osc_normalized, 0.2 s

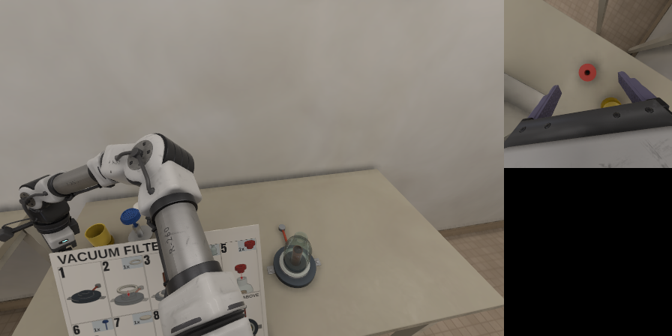R 659 450 85, -18 19 -96, 74 68 0, 106. Base. Camera 255 -14 667, 77 -13 -62, -17 -99 0

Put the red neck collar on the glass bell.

[-0.023, 0.026, -0.045, -0.009, -0.008, -0.001, -0.93, 0.000, 0.000, 0.000]
